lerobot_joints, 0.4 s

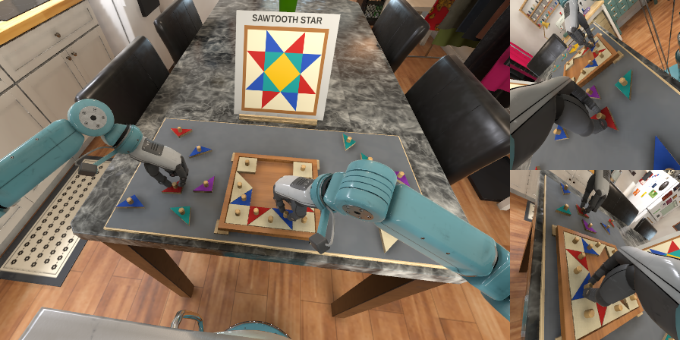R joints 43 30 -59 125 36 -77 25, 380 -29 955, 2 1 -100, 65 76 2, 3, tips 16 34 124, 17 57 125, 7 45 63. L joints 35 53 -33 101 89 -76 -52, 428 253 948, 0 0 -100, -17 98 0, 6, tips 15 -32 125, 15 -62 125, 6 -43 74. Torso joints 368. Base. Camera 123 10 1418, 62 8 -78, 13 -99 0
{"right_j1.pos": 42.9, "right_j2.pos": 30.2, "right_j3.pos": -59.5, "right_j4.pos": 125.2, "right_j5.pos": 35.6, "right_j6.pos": -77.0, "right_j7.pos": 24.7, "right_grip.pos": 3, "right_thumb_x.pos": 16.1, "right_thumb_y.pos": 33.5, "right_thumb_z.pos": 124.2, "right_index_x.pos": 16.6, "right_index_y.pos": 57.2, "right_index_z.pos": 125.5, "right_middle_x.pos": 6.8, "right_middle_y.pos": 45.0, "right_middle_z.pos": 62.8, "left_j1.pos": 35.4, "left_j2.pos": 52.6, "left_j3.pos": -32.6, "left_j4.pos": 101.2, "left_j5.pos": 88.6, "left_j6.pos": -76.0, "left_j7.pos": -52.4, "left_grip.pos": 6, "left_thumb_x.pos": 14.8, "left_thumb_y.pos": -31.8, "left_thumb_z.pos": 124.6, "left_index_x.pos": 15.4, "left_index_y.pos": -61.7, "left_index_z.pos": 125.3, "left_middle_x.pos": 5.9, "left_middle_y.pos": -43.3, "left_middle_z.pos": 73.9, "t1.pos": 367.9, "forward.pos": 0.0, "left.pos": 0.0, "turn_left.pos": 0.0}

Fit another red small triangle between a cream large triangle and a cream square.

{"right_j1.pos": 42.9, "right_j2.pos": 30.2, "right_j3.pos": -59.5, "right_j4.pos": 125.2, "right_j5.pos": 35.6, "right_j6.pos": -77.0, "right_j7.pos": 24.7, "right_grip.pos": 9, "right_thumb_x.pos": 17.0, "right_thumb_y.pos": 28.6, "right_thumb_z.pos": 124.3, "right_index_x.pos": 16.7, "right_index_y.pos": 62.3, "right_index_z.pos": 125.5, "right_middle_x.pos": 6.8, "right_middle_y.pos": 45.0, "right_middle_z.pos": 62.7, "left_j1.pos": 35.3, "left_j2.pos": 52.6, "left_j3.pos": -32.6, "left_j4.pos": 101.1, "left_j5.pos": 88.7, "left_j6.pos": -75.9, "left_j7.pos": -52.5, "left_grip.pos": 0, "left_thumb_x.pos": 15.0, "left_thumb_y.pos": -37.7, "left_thumb_z.pos": 123.8, "left_index_x.pos": 15.4, "left_index_y.pos": -57.8, "left_index_z.pos": 125.3, "left_middle_x.pos": 5.8, "left_middle_y.pos": -43.5, "left_middle_z.pos": 74.1, "t1.pos": 367.9, "forward.pos": -0.1, "left.pos": 0.1, "turn_left.pos": 0.0}
